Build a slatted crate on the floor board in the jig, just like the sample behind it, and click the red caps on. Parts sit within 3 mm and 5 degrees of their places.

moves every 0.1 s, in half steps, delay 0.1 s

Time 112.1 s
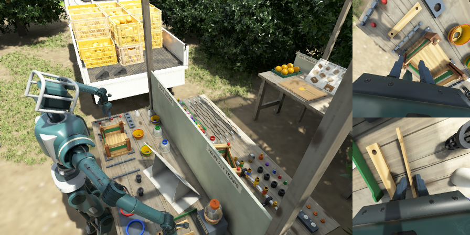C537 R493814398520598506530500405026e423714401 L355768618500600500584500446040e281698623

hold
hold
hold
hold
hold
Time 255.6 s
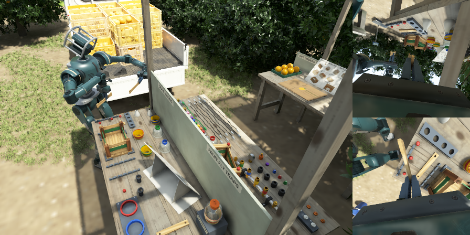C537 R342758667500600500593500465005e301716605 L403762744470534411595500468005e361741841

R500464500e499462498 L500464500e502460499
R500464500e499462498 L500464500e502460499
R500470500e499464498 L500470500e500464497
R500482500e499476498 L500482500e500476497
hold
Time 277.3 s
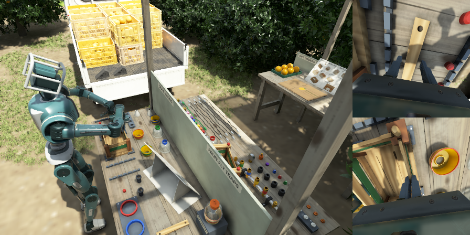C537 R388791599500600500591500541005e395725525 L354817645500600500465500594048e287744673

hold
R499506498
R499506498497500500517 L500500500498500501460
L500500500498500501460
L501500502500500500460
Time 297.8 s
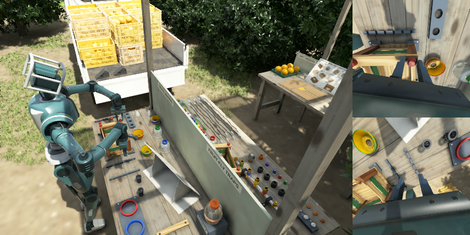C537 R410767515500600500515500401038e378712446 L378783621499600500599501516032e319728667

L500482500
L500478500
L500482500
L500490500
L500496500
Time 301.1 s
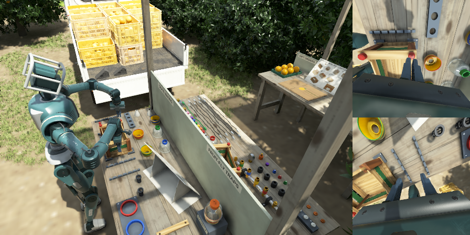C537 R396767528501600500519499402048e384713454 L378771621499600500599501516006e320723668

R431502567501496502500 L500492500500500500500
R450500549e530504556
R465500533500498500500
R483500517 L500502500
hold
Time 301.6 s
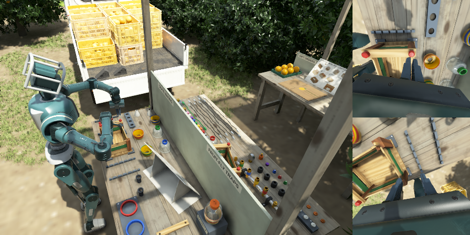C537 R380767544500600500522500402048e394716470 L378768621500600500599500516006e320721668

hold
hold
hold
B500496502
B500491504
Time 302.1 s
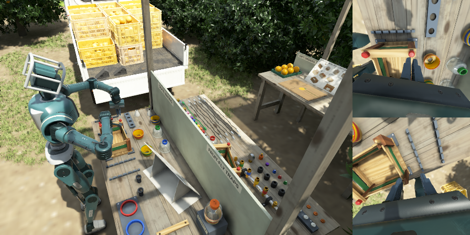C537 R379767545500600500522500402048e394716471 L378769621500600500599500516006e320722668

B501486506
B501482507
B501477509
B502473511
B502470513
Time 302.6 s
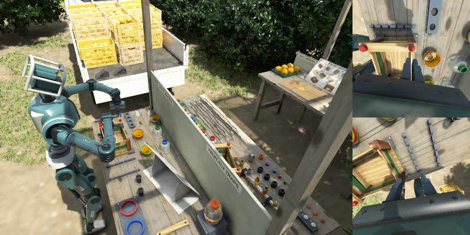C537 R384767539500600500524500403048e399716466 L380769615500600500598500518006e321722662

B502468514
B502465514
B503463515
B503462516
B503461516
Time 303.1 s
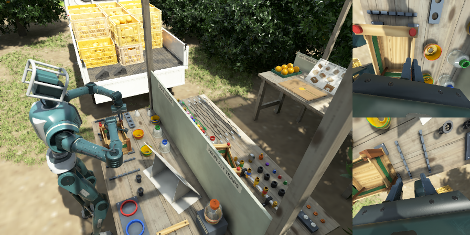C537 R392767530500600500529500404048e412716457 L385769605500600500597500523006e324722648

B502461516
B502462516
B502463516
B503465515
B503467514
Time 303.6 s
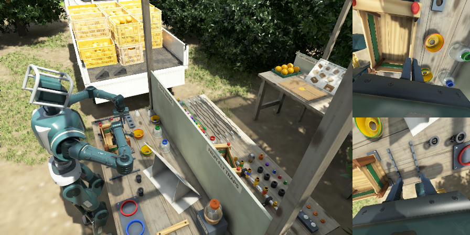C537 R404767517500600500535500406048e427716447 L392769592500600500596500529006e328722632

B502470512
B501473511
B501477510
B501481508
B501486506
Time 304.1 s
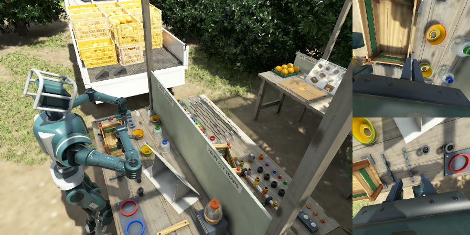C537 R412767509500600500539500408048e439716440 L397768584500600500594500533006e332722621

B501490504
hold
hold
hold
hold
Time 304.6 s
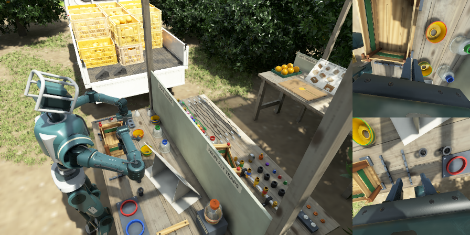C537 R415767507500600500540500408048e443716438 L399769582500600500594500534006e333722617

hold
R503502497 L498500501500500500533
R509506486 L492500515
R519510473 L479500531
R534518454 L466500553500498500500
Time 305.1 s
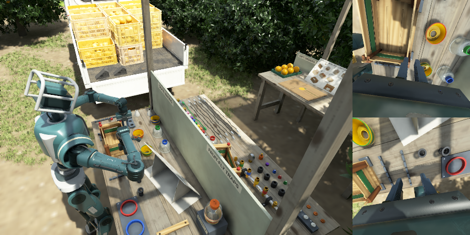C537 R415768507500600500540500408048e442716436 L398769583500600500594500534017e332721618

R545526439 L455500571
R556532425 L446500587500498500500
R564534415 L439500595500498500500
R569534411 L436500600
R569536411 L437502602500498500500
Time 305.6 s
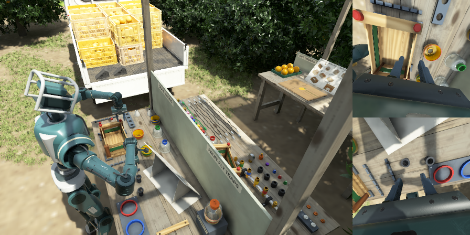C537 R430776488500600500540500408048e433715415 L384769605500600500593500536039e314720624

R567536413 L437510602
R567536413 L438522599501498502500
R569536411 L439534595501498502500
R570536413 L442546592500496500500
R570538413 L445558590
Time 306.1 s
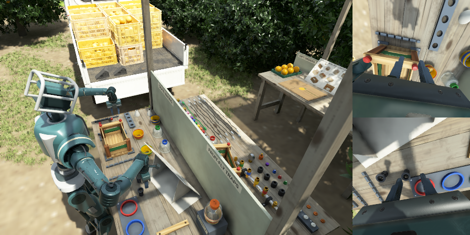C537 R446784467500600500540500408048e420710398 L369773628500600500593500537039e294718625

R567536413500500500500 L447566586
R567536413 L449568581500498500500
R569536411 L449570581
R569536411500498500500 L450568583
R567536413 L452568582502498499500
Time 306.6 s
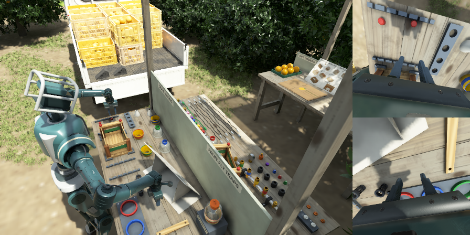C537 R466795441500600500540500408048e416708395 L353791653500600499592500539039e286721623

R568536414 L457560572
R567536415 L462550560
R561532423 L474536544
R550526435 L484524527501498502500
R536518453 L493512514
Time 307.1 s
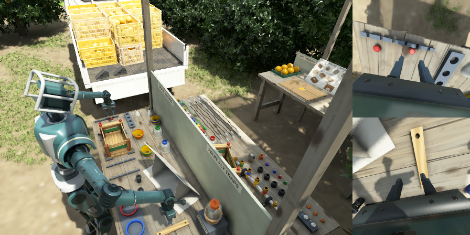C537 R483804420500600500540501409048e420712398 L344805669500600500592500540039e289725623

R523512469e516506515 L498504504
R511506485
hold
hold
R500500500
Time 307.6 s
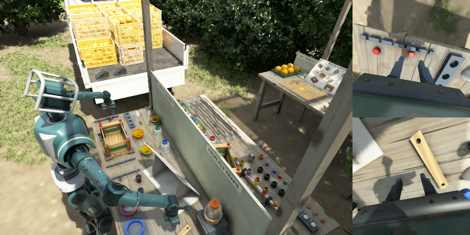C537 R488806414500600500541500409048e423714402 L343806670500600500591500541039e290726623

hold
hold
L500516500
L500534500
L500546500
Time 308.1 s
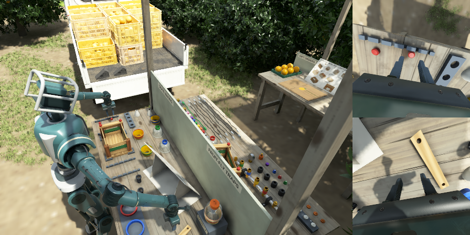C537 R488806414500600500540500409048e423714402 L343808670500600500591500541039e290726623

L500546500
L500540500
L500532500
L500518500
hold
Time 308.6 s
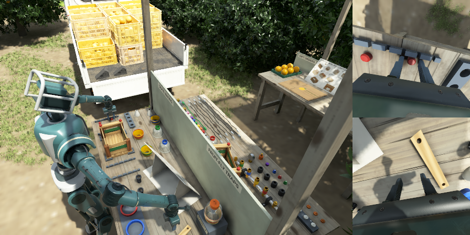C537 R488806414500600500540500409048e423714402 L343818670500600500591500540039e294731622

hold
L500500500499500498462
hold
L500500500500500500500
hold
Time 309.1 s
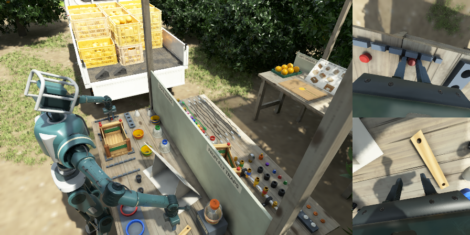C537 R488806414500600500540500409048e423714402 L343818670500600500591500540022e295732621

hold
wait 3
R505500488502492496500 L502484496
R510500475505484493500 L502468490
R516498457508474488500 L506452471
R519500449510466484500 L511442448
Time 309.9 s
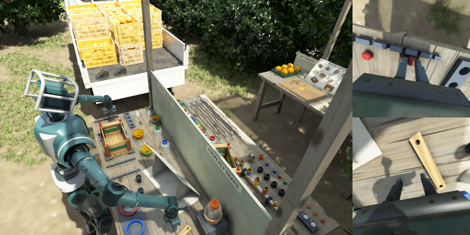C537 R489806412503600501545500411048e422714401 L343815669500600500591500540021e293730622

R521500445511464482500 L515432429
R519498449511466485500 L516428417
R514498461509472489500 L516426415
R510500475508480493500 L517424413
R506500489 L517424413
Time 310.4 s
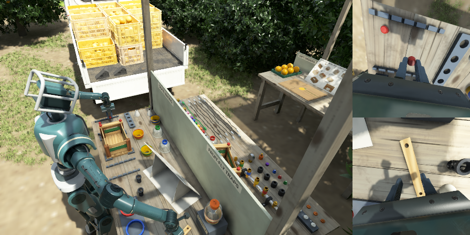C537 R493806399514598513569500428048e421714399 L347798651500600501591500540021e281721622

L517424413e484472500
L517424413
L517426416
L515436426
L513446439
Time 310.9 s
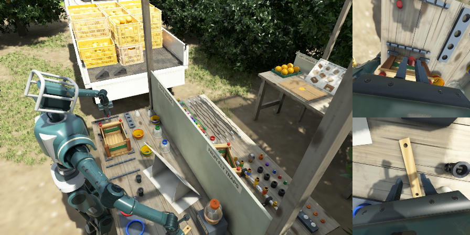C537 R494806398514598515572500430048e421715400 L351780630500600500591499541021e277715622

L509460455
L506474471
L504488486
hold
hold
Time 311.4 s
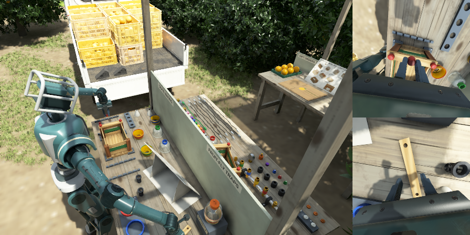C537 R494806398514598515572500430048e421715400 L354768618500600500591500541021e279714622

L500500500
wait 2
R503514500
R504530502500498500500
R505542503
R505544503
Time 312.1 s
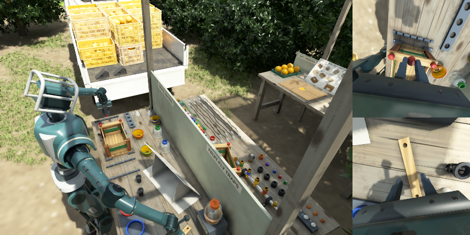C537 R494808398514598515572500430048e423718402 L354768618500600499591500541021e279714622

R505536503
R504528502
R501516502499500498500
hold
hold
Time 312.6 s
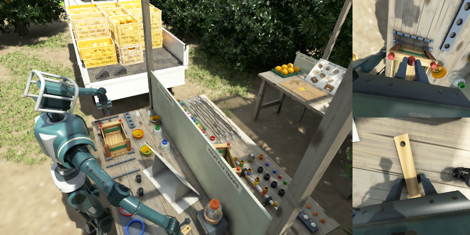C537 R496817399514598515572500431048e425724407 L354768618500600499591500541021e279714622

R502498499500500500460
R502500499500500500460
R500500500500500500460
R500500500500500500466
hold
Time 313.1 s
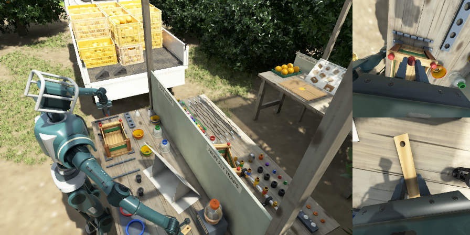C537 R496817399514598515572500431030e425724407 L354768618500600499591500541021e279714622

hold
hold
hold
R497482505
R492462512
R480442528500502500500
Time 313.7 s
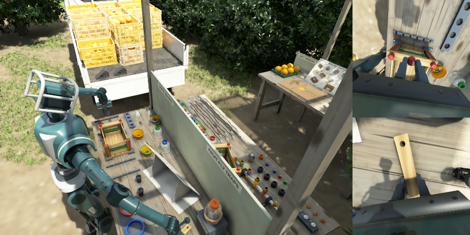C537 R495815399515598515572500431029e425723406 L354768618500600499591500541021e279714622

R464430550500504500500
R453420565500504500500
R449414573503504500500
R448412577501506502500
R448410577501506502500
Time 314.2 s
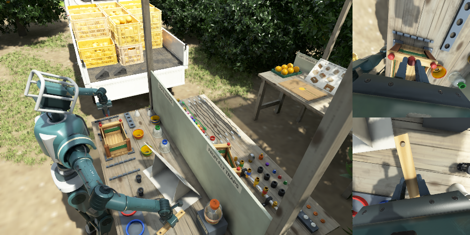C537 R485795414516598515570499428029e413707392 L354768618500600499591500541021e279714622

R446410578501506502500
R446410576501504502500e462480480
R446412576501504502500e468488485
R446414578501506502500e478494490
R442424582498506501500
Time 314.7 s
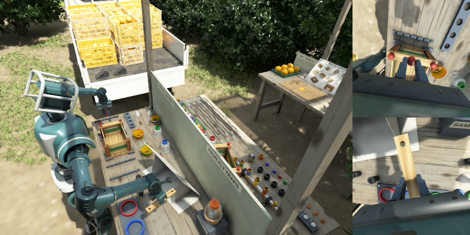C537 R471772433516598514566500425029e402699386 L354768618500600500591500541021e279714622

R438434588498506501500
R434452595501506502500
R432468602501506502500
R429484604501508502500
R427496605500508500500
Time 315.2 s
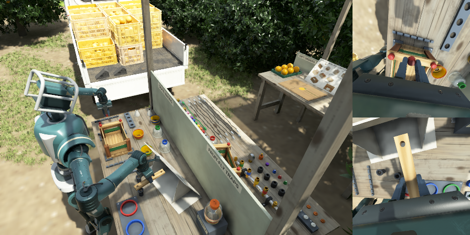C537 R454758458517598513562499421029e403699386 L354768618500600500591500541021e279714622

R428500603500508500500
R428500603501508502500
R428500603501508502500
R427502605500508500500
R427502605500508500500e594548627
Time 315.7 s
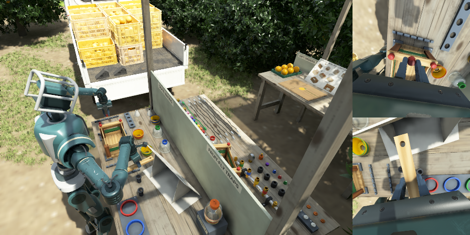C537 R436758482517598512557500418029e422709400 L354768618500600500591500541021e279714622

R429504604501508502500e581542642
R429510604500508500500
R426520604501508502500e548532657
R428528603503508500500e529518655
R429532601503508500500e515502649
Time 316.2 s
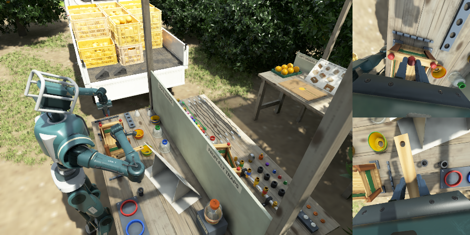C537 R415761512518598510550500413029e442721438 L354768618500600500591500541021e279714622

R429538598501506502500e500502643
R429540598501506502500e486490642
R429542598501506502500e472500636
R434540597502508499500
R437538589501506502500
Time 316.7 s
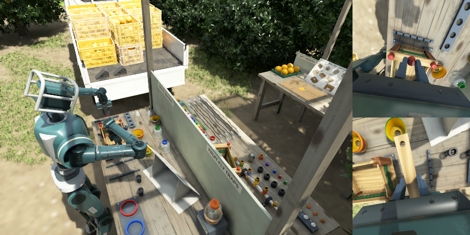C537 R397771538519598509544499410029e441721476 L354768618500600500591500541021e279714622

R446532576501504502500
R461524555501504502500
R473516536
R487508519
hold
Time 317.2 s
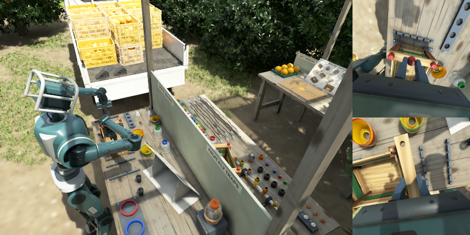C537 R386778553519598508541500409029e430726496 L354768618500600500591500541021e279714622

R500500500
hold
hold
hold
R495500512
R490502525
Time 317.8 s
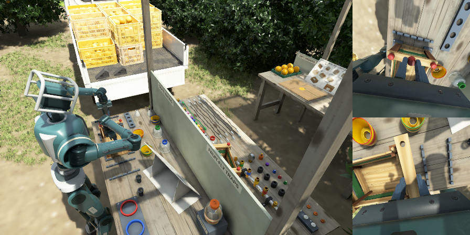C537 R385778553519598509541500409029e430726497 L354768618500600499591500541021e279714622

R486504533
R488504532501500502500
R491508521
R497512508
R498516501
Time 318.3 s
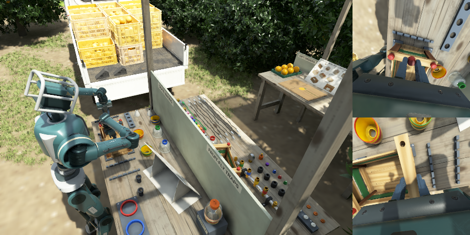C537 R383779560518598509541501409029e426727502 L354768618500600499591500541021e279714622

R500516500
R500512500
hold
hold
hold
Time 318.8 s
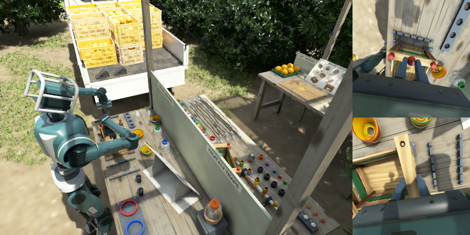C537 R382782560518598509541501409029e426728502 L354768618500600499591500541021e279714622

R500506500
R500514500
R500518500
R500514500500500500515
R500508500
hold
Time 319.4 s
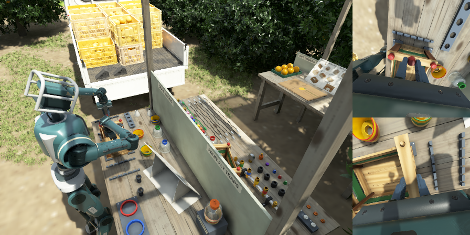C537 R383785560518598509541501409031e425730502 L354768618500600499591500541021e279714622

hold
hold
hold
R502484499 L503502485500490500500
R505464496 L507504465500476500500
R514442485498500501500 L511508443500462500500
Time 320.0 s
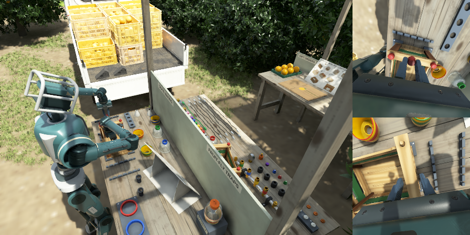C537 R383785560518598509541501409044e426730501 L354768617500600499591500541021e279714622

R526432469 L512510426500448500500
R543434449498500504500 L515514407500436500500
R560446432498500504500 L517514395500428500500
R572468419497500505500 L521514389500422500500
R576488413495500507500 L519514388500420500500
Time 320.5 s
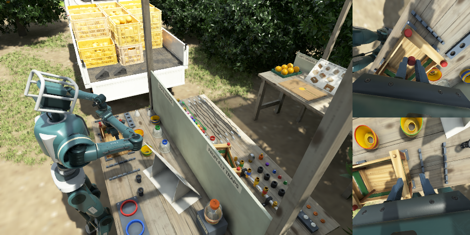C537 R389770552516598508541501409044e435722491 L357771599500600500565500576021e288719624

R577498412495500507500 L518516389500420500500e591536495
R576500410497500505500 L519516391500422500500
R577502409497500505500 L519514394499424498500
R577502409497502505500 L515512402499430498500
R577500412497502505500 L513510420500440500500e583532470
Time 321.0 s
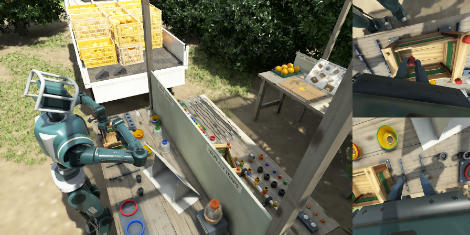C537 R412767527510599505541501409044e444720459 L363775567500600500494500600021e312729622

R577500412495500507500 L510510438500454500500e568508478
R577500412495500507500 L508510464500472500500e540498489
R577500412497500505500 L504512483499486498500
R576500410497500505500 L500510494
R574500415497500505500
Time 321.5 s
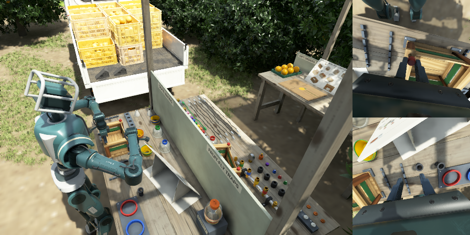C537 R432767504505600503540501409044e439716428 L365778553500600500460500592021e326733616

R568500423495500504500
R557500435495500504500
R542500453
R528500471498500501500
R512500487
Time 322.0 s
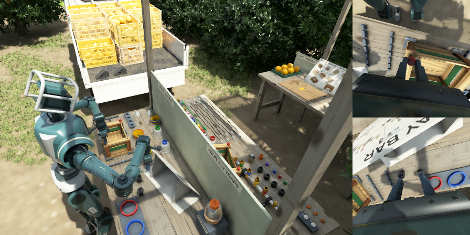C537 R449767485501600500540500408044e431713412 L365779553501600500460500592021e326734616

R505500496500500500500
R500500500
hold
hold
L502508496500500503500
L502516493
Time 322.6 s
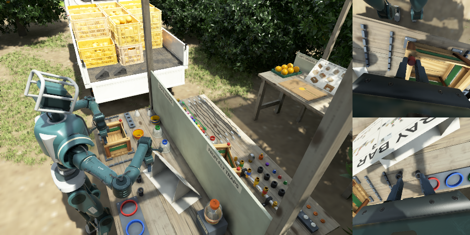C537 R450767484500600500540500409044e431713410 L365779553500600500460500592021e326734616

L500520494
L502518499
L500512500
hold
L500500500
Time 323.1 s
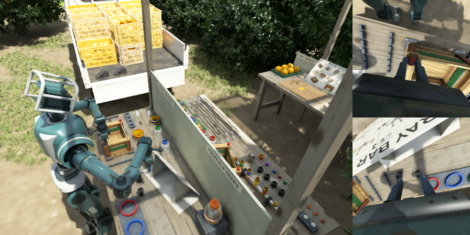C537 R450767484500600500540500409044e431713411 L365782552499600500460500592021e326736615

hold
hold
hold
L500500500500500500511
hold
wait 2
